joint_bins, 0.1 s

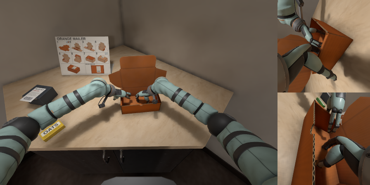R joints 57 25 -47 72 85 -69 0, 553 -23 15, 0 0 -100, 48 88 0, 49, tips 13 10 104, 18 69 105, 3 74 105. L joints 52 43 -49 91 79 -59 -23, 559 107 49, 44 8 -90, -18 98 0, 81, tips 12 7 104, 18 -86 105, 3 -86 105. Torso joints 318. Base. Head 0 41. Camera 104 2 542, 72 0 -70, 0 -100 0

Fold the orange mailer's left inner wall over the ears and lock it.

129 128 128 128 128 127 129 221 128 126 128 128 129 128 128 128 128 133 130 128 131 133 119 148 255 128 128 128 128 128 128 128 128 128 128 128 128 128 128 128
